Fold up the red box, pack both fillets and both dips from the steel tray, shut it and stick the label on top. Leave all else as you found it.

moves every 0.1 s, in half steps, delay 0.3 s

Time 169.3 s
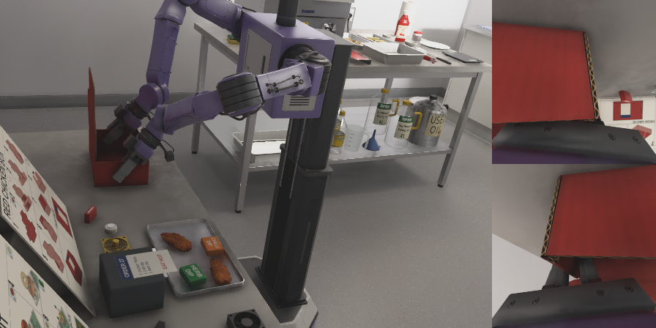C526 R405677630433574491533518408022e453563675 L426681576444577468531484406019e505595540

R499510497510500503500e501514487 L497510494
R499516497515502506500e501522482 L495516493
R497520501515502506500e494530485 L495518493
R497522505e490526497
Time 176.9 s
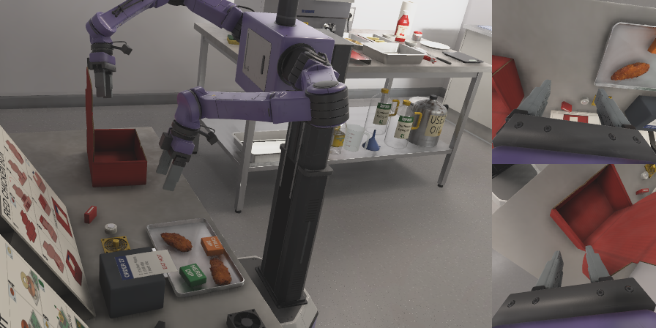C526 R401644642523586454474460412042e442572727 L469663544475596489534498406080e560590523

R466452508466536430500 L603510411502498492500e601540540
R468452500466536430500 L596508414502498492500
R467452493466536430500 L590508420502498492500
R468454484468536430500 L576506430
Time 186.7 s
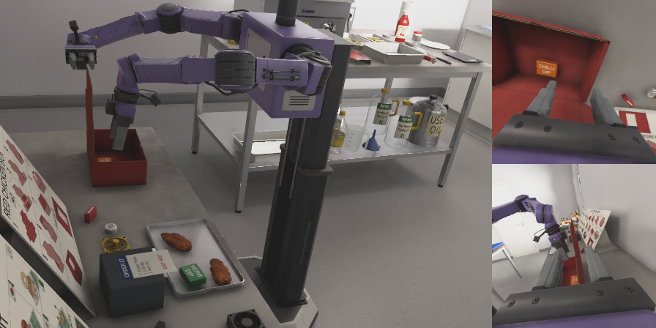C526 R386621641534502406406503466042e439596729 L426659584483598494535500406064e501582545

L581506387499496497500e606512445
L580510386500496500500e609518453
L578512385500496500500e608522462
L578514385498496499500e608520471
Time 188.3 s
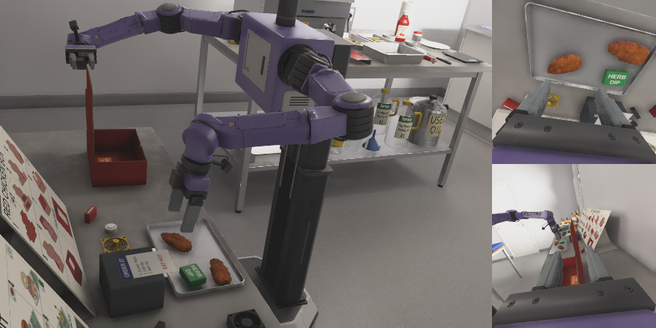C526 R386621641534502406406503466042e439596729 L481665504484598493544500410081e569594524

L545508436
L526504462
hold
L502500497500500500500
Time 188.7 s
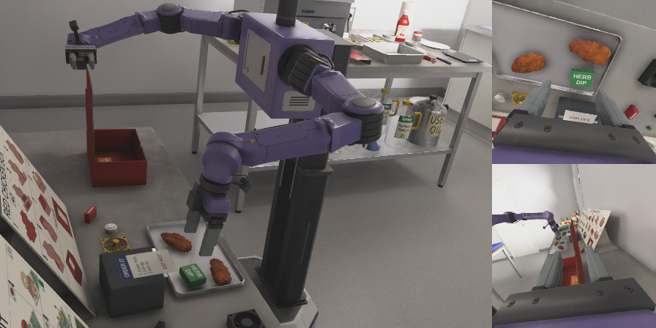C526 R386621640534502406406503466042e439596729 L493667487485598492546500411081e576597526

hold
hold
L491530500500492500494
L483560497500486500500
L480578495
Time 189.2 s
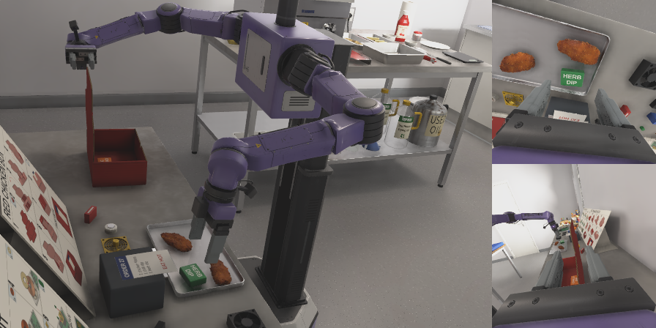C526 R386621641534502406406503466042e439596729 L495667484485598492546500411081e576597527

L482570495
L490554494500498500500
L495540497
L497522498
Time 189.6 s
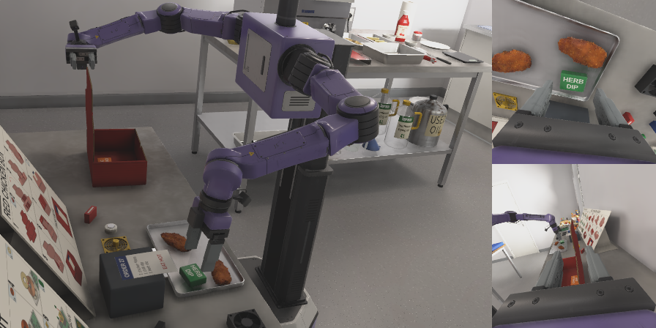C526 R386621641534502406406503466042e439596729 L492677484486599491551500414075e570595525

L498510499
hold
L500500500500500500493
hold
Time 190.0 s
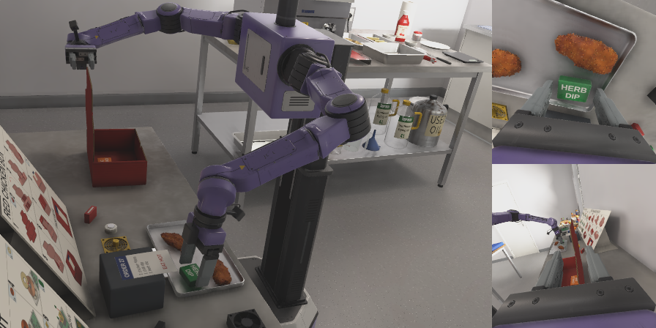C526 R386621641534502406406503466042e439596729 L491684483486599491552500415075e566595524

hold
L502500501500500500493
hold
L500500500500500500493
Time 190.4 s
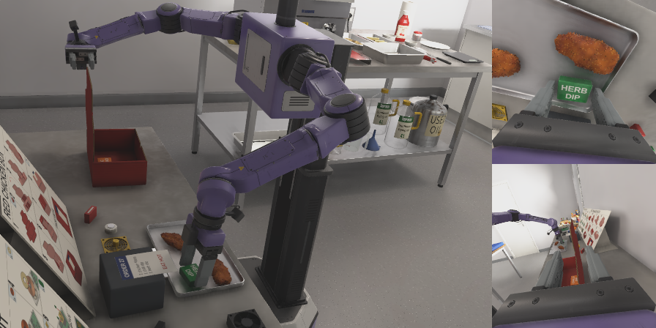C526 R386621641534502406406503466042e439596729 L491684483486599491552500415068e566595524

hold
L500500500500500500493
hold
L502498501500500500493
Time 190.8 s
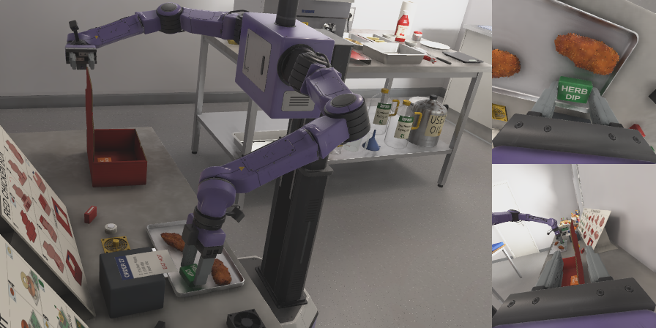C526 R386621641534502406406503466042e439596729 L491684483486599491552500415056e566595524

hold
hold
L500500500
hold
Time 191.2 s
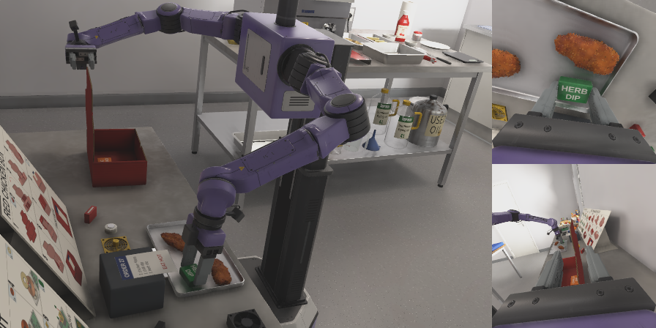C526 R386621641534502406406503466042e439596729 L491684483486599491552500415055e567595524

hold
L500480500
L498456503
L493424512
L486406524
L475400545500502500500
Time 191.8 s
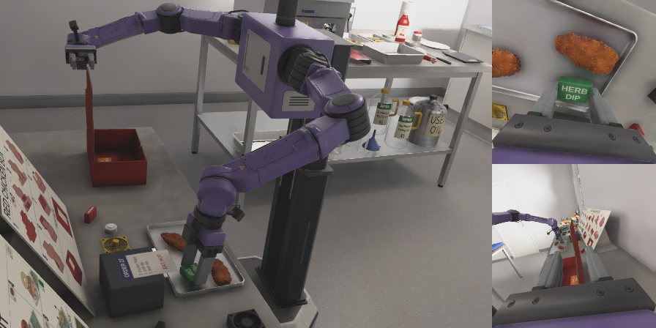C526 R386622640534502406406503466042e439596729 L491681483486599491552500415055e568595524

L463402566500504500500
L451418587500506500500
L446436601501506498500
L442462612501506498500
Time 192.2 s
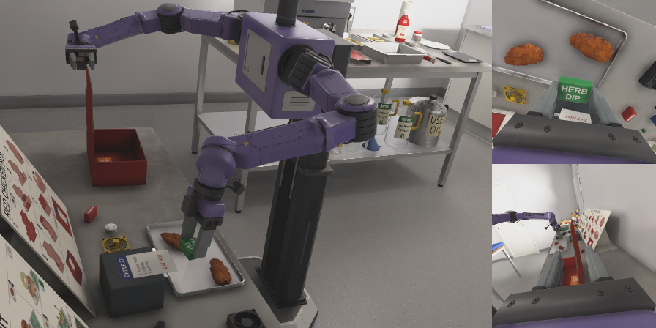C526 R386621641534502406406503466042e439596729 L487664490485598491551500414055e572595525

L437480616500506500500
L437494621500506500500
L437498621502506501500e440480489
L439500622502506501500e433478492
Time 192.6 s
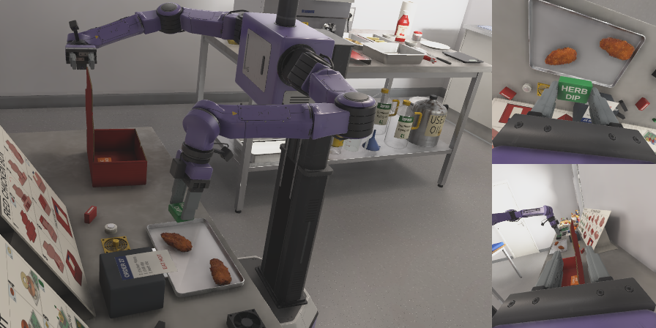C526 R386621641534502406406503466042e439596729 L477656508485599491548499412055e568593524

L439500622502506501500e425480495
L437500621500508500500e416476499
L437498621e408476504
L437500621502506501500e403478510
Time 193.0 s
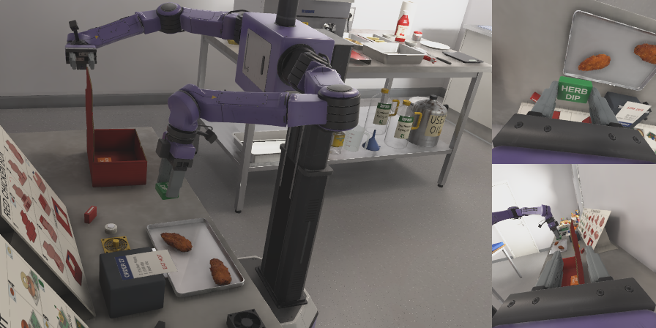C526 R386621641534502406406503466042e439596729 L466655530485598491545499411055e557589523

L439498622502506501500
L439500622502506501500
L440498620502506501500
L438498619502506501500e393480543
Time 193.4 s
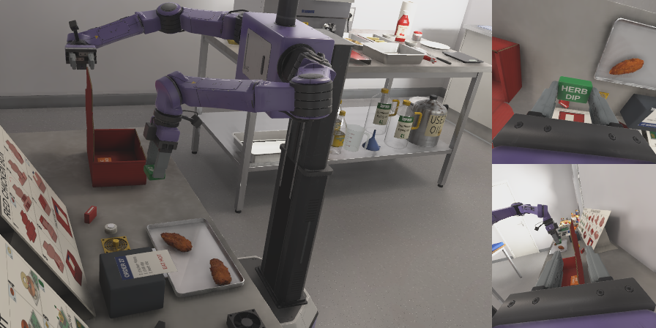C526 R386621641534502406406503466042e439595728 L455655551485599492542499409055e539584524

L436498618502506501500e397488550
L438500619500506500500e396492559
L438498619500506500500e402492564
L438498619499506502500e403496574
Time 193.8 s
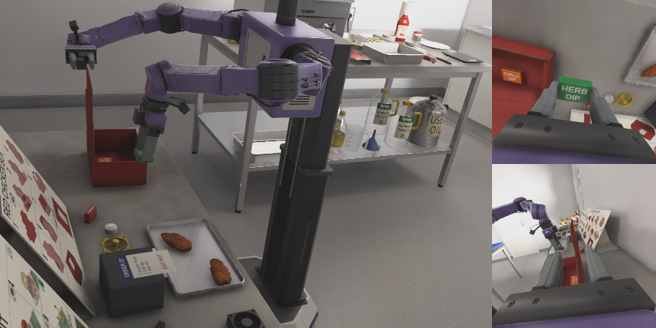C526 R386622641534502406406503466042e439596729 L444655572485599493538499408055e520580531

L438502619501506503500e409502580
L440522611501506503500e418514580
L446548596e430526576
L462582564e447548558
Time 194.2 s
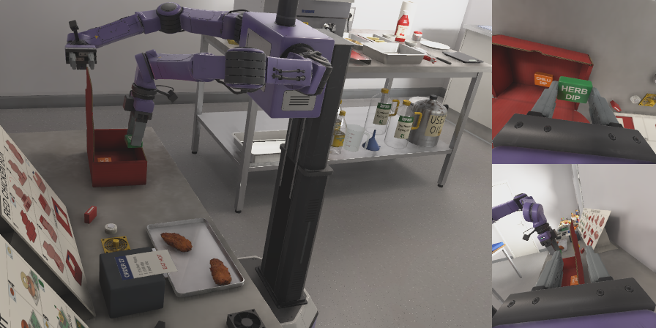C526 R386622641534502406406503466042e439596729 L433655594485599493535499406055e502579544

L478604531e466560536
L492608507
L497596496
L498574495
